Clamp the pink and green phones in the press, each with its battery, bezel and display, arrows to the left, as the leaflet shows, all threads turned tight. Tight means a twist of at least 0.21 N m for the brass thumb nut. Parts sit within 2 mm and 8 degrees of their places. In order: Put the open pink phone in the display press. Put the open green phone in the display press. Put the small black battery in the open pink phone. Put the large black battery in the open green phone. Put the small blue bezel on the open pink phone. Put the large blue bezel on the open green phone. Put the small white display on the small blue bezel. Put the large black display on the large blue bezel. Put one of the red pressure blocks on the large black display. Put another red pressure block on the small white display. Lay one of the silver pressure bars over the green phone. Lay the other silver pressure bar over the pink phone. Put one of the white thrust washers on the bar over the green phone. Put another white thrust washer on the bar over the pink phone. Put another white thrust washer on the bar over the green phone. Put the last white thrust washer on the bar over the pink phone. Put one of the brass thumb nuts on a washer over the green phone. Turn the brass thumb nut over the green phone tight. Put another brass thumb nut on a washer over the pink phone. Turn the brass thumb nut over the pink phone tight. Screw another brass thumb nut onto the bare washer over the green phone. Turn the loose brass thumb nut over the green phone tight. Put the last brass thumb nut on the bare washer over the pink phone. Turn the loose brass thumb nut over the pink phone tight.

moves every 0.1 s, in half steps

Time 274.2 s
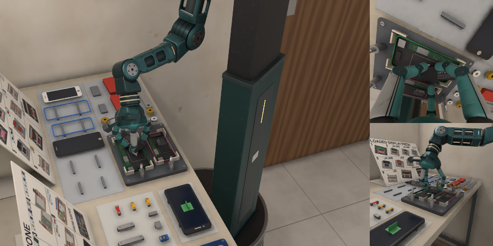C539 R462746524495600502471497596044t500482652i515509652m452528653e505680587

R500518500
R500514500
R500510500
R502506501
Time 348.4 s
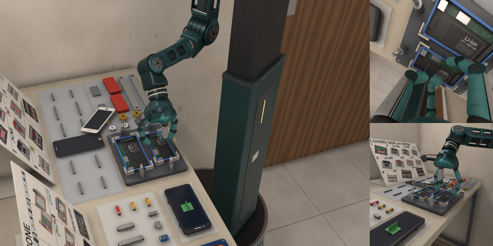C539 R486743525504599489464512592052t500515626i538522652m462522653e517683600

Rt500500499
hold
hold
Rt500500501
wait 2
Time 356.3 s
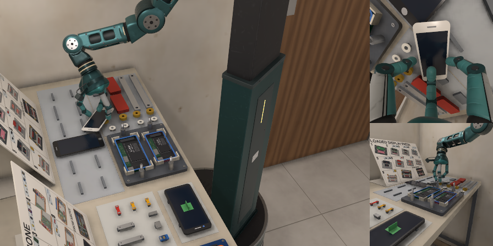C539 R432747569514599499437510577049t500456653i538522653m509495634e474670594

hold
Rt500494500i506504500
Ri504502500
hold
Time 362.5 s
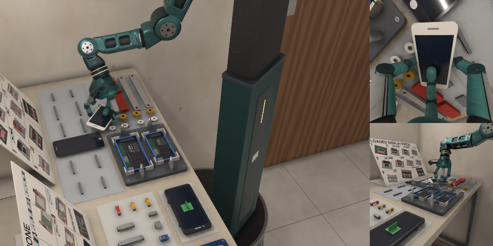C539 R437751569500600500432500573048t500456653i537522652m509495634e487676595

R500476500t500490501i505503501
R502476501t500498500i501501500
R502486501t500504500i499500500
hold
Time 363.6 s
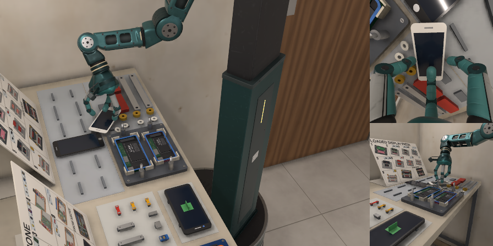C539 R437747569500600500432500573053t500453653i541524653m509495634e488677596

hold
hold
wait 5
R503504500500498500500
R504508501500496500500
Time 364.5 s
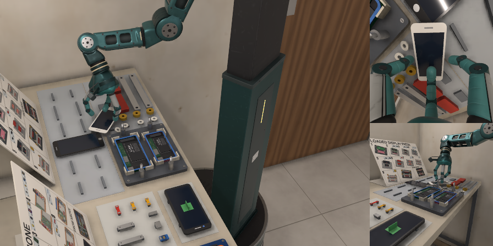C539 R437747569500600500431500573057t500450653i543525653m509495634e488677596

R504514501
R502518501
R500516500
R500510500
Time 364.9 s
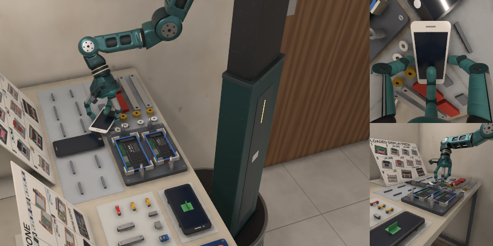C539 R437750569500600500430500572057t500450653i543525653m509495634e488677595

hold
hold
hold
Rt500506500i496498500
hold
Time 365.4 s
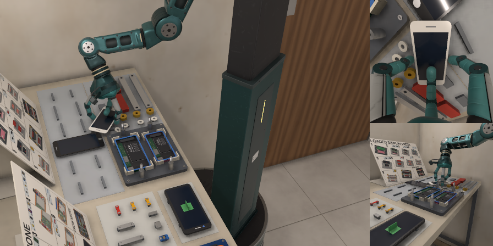C539 R437751569500600500430500572054t500453653i542524653m509495634e487676595

Ri496498500
Rt500503499i496498499
Rt500503499
Rt500504499i496498500
Rt500505499i496498500
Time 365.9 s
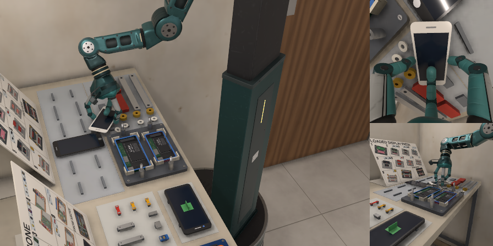C539 R437751569500600500430500572052t500455653i541524653m509495634e487676595

Rt500506499
R500500500
hold
hold
R500494500
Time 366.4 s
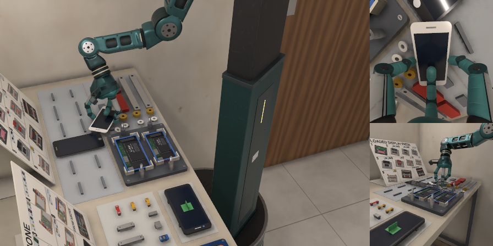C539 R437751569500600500430500572052t500456652i541524653m509495634e487676595

R500490500
R500492500
hold
hold
hold
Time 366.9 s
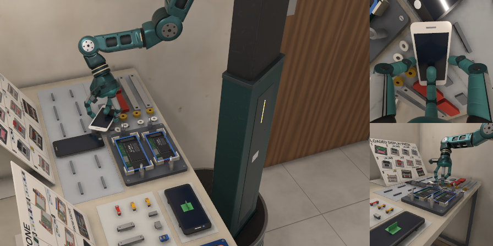C539 R437750569500600500431500572052t500456652i541524653m509495634e488677595

hold
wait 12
R500490497500498500500
R498482493500496500500
R494476478500488500500
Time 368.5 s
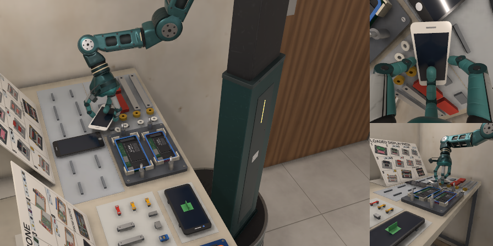C539 R437748568500600500429500571052t500456652i541524653m509495634e488677595

R490476457500480500500
R487484438500472500500
R489494422500466500500
R499498414500464500500
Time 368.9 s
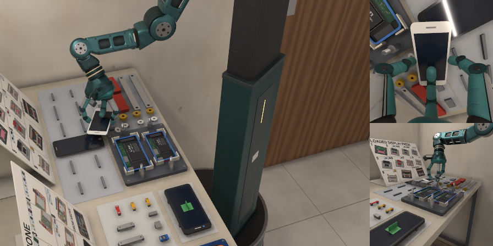C539 R435744556500600500417500556052t500456652i541524653m509495634e481672588

R514500415500466500500
R529498419500470500500
R535498426500474500500
R537498430500474500500
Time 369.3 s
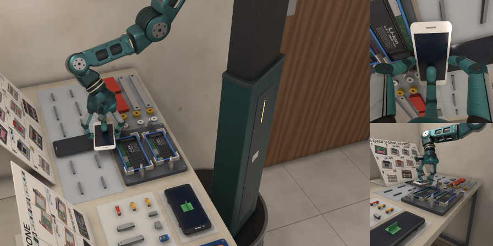C539 R440744539500600501406500535052t500456652i541524653m509495634e478668577

R541500433498476499500
R546500442498478499500
R553500460498482499500
R564500485499490502500
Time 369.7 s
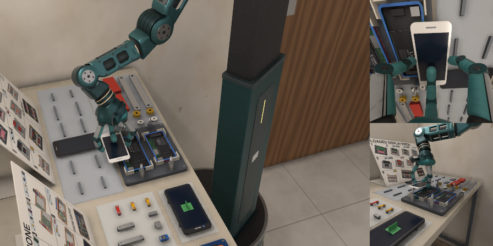C539 R450744526500600501402500520052t500456652i541524653m509495634e481666570

R574500508499496502500
R576500522
R576500525
R576502525
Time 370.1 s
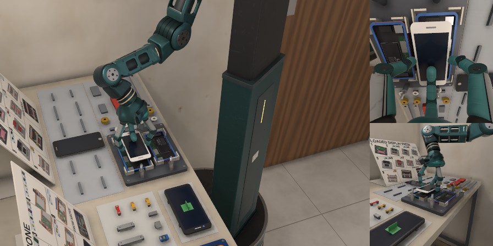C539 R466744530499600500402499518052t500456652i541524653m509495634e495676578

R574502525
R567500521
R558500519
R539500514
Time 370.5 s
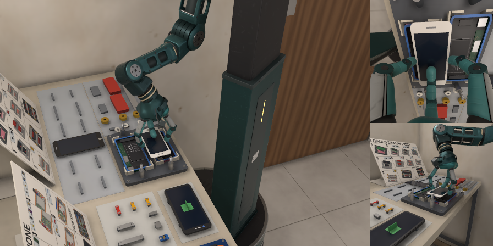C539 R480745534499600500402499518052t500456652i541524653m509495634e506681587

R521502508
R509502502
R501500498
hold
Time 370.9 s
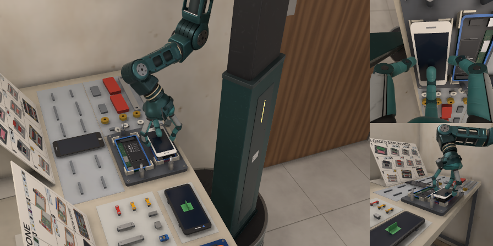C539 R483745535499600500402499518052t500456652i541524653m509495634e508681589

hold
hold
hold
hold
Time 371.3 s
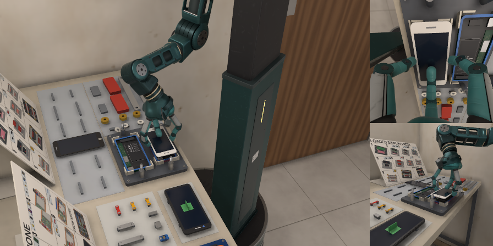C539 R483745535499600500402499518052t500456652i541524653m509495634e508681589

R500504500
R500508500
R500516500
R502522501500498500500
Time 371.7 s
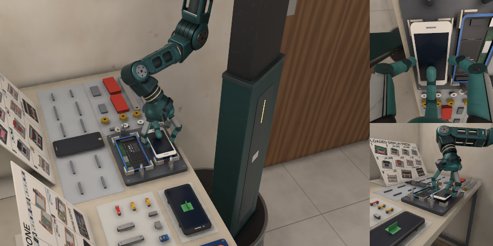C539 R483747535499600500402499518052t500456652i541524653m509495634e508681589

R500518503
R500510500
R500504500
R500502500
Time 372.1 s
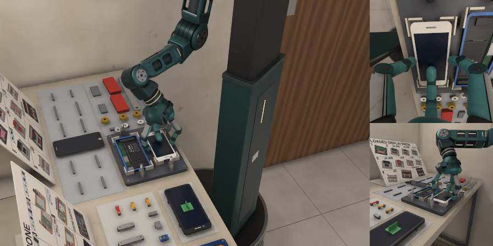C539 R483749535499600500401499517052t500456652i541524653m509495634e508681588

hold
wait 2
Rt500494500i504502500
Rt500493500
Rt500493500i504502500
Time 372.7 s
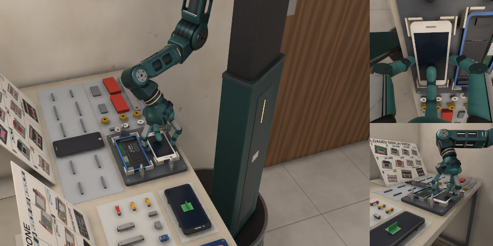C539 R483749535499600500401499517056t500452652i544525653m509495634e508681588

Rt500494500
Rt500498500
hold
Rt500501500i500500499
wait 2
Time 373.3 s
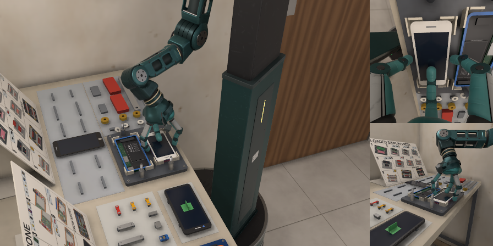C539 R483749535499600500401499517060t500448652i545526652m509495634e508681588

R497480500500502500500
R492464501500506500500
R472470501500522500500
R447484500501540498500
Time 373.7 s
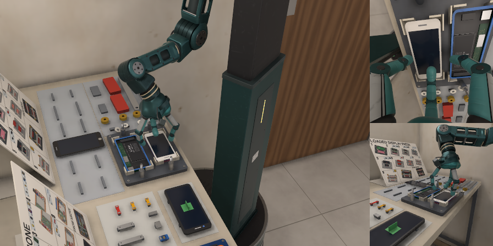C539 R479744535500600500404500528060t500448652i545526652m509495634e507681589

R426494499500556500500
R410500500500566500500
R404500501500572500500
R406500502500572500500
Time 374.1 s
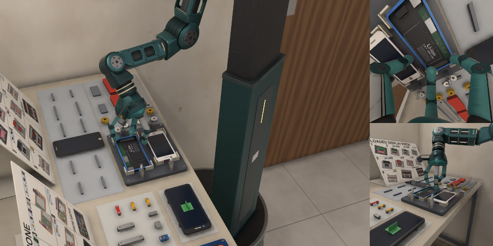C539 R460744535501600501429500570060t500448652i545526652m509495634e500679587

R407500500499570502500
R407500500500570503500
R407500500500570503500
R407502500500570503500
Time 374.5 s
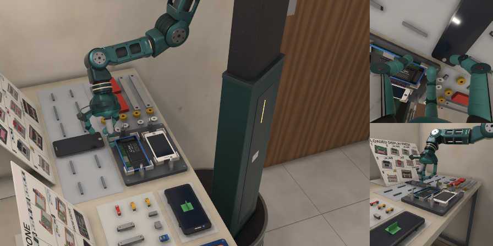C539 R440744536501600500474500596060t500448652i545526652m509495634e492677586

R410514500499568502500
R420524500499560502500
R444518501500542503500
R468506499500524503500
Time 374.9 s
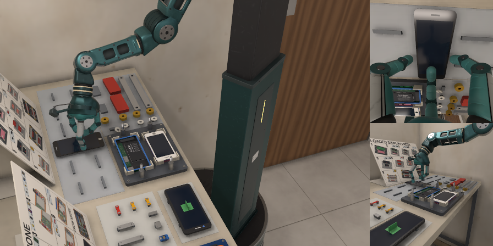C539 R425747536501600500512500599060t500448652i545526652m509495634e483673583

R488502499
hold
hold
hold
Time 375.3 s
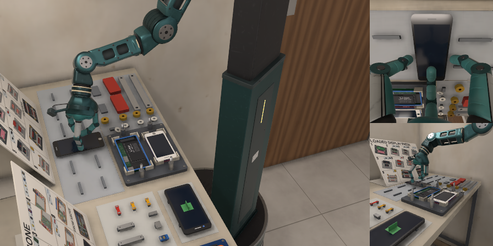C539 R424747535500600500514500599060t500448652i545526652m509495634e483672583

Rt500494500i505503500
hold
hold
Rt500499500
hold
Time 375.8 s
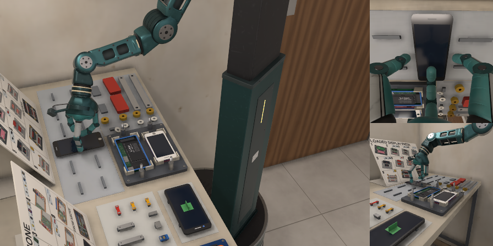C539 R424747535500600500514500599067t500443652i550529652m509495634e483672583

hold
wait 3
R500506500t500501500
R502514501500502500500
R500522503
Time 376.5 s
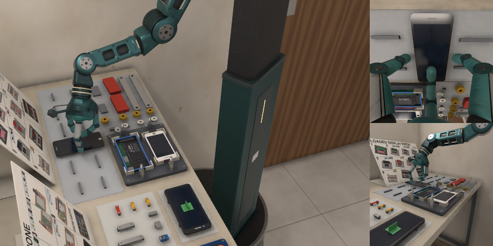C539 R424749535500600500514500599067t500443652i550529652m509495634e483672583

R500526503
R499520502
R500510500
hold
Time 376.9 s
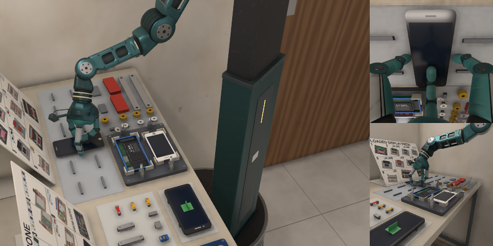C539 R424753536500600500515500599067t500443652i550529652m509495634e481671582

Ri500500501
R500502500i499500501
hold
Ri499499501
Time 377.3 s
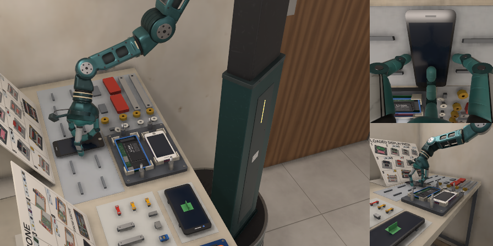C539 R424753536500600500515500599066t500443652i550529653m509495634e481671582

hold
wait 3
Rt500506500
hold
Rt500506500
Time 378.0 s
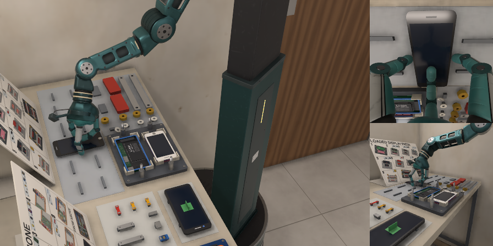C539 R424753536500600500515500599063t500448652i550529653m509495634e481671582

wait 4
Rt500499500
Rt500499500
Rt500500501
Rt500501500
hold
hold
R501500498
hold
R500500500
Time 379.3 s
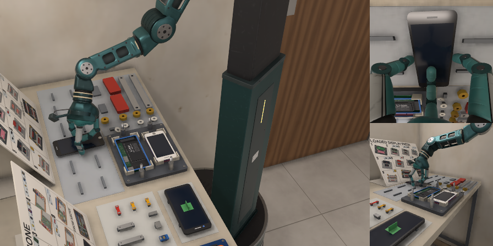C539 R424753536500600500515500599062t500450652i550529653m509495634e481671582

Rt500499500
hold
hold
Ri496497500
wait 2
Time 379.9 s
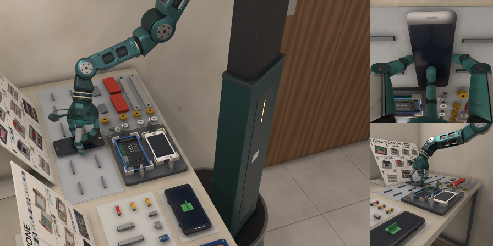C539 R424753536500600500514500599061t500449652i548528653m509495634e481671582

Rt500501500
Rt500502500
Rt500503500
Rt500503500
Rt500503500
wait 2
R500496500
R500492500t500501499
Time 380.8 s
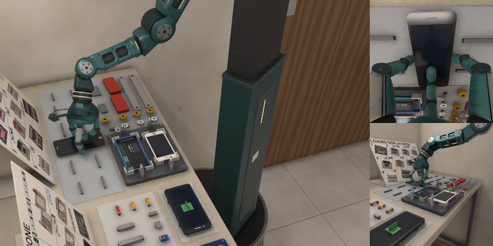C539 R424752536500600500514500599060t500451653i548528653m509495634e481671582

R500488500t500500499
R500488500
R500492500
hold
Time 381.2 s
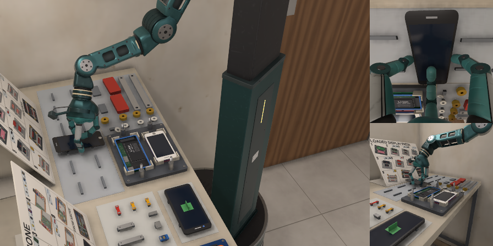C539 R424750536500600500514500599061t500450652i548527653m509495634e482672583

hold
hold
R500498500
hold
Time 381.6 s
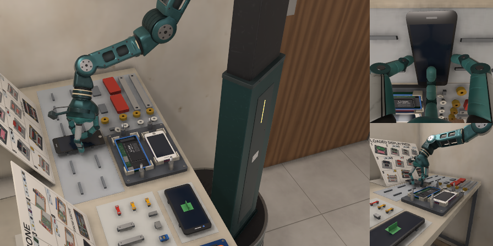C539 R424750536500600500514500599061t500450652i548527653m509495634e482672583

hold
hold
hold
hold
